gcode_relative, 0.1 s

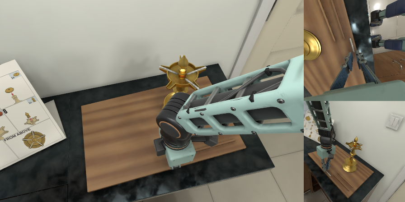R 381 60 50, 1 0 -100, -99 -11 -1, 14. Base. Camera 206 119 657, 55 -4 -83, -14 -99 -5

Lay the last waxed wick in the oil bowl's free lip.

G91 G1 X0.0 Y0.0 Z-5.1
